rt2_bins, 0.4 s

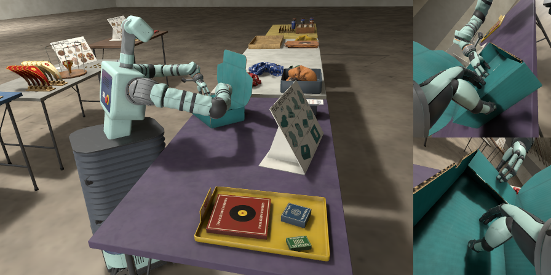R 536 -66 15, 0 1 -100, 32 95 1, 49, tips 13 10 104, 18 70 106, 3 74 105. L 534 107 76, 3 -26 -97, -8 96 -26, 44, tips 13 -11 104, 18 -68 106, 3 -68 105. Base. Camera -257 -1576 698, 38 82 -43, 89 -45 -6

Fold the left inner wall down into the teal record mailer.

0 128 128 128 128 128 128 78 128 128 128 128 128 128 128 128 128 129 120 116 166 132 116 118 128 128 128 128 128 128 128 128 128 128 128 128
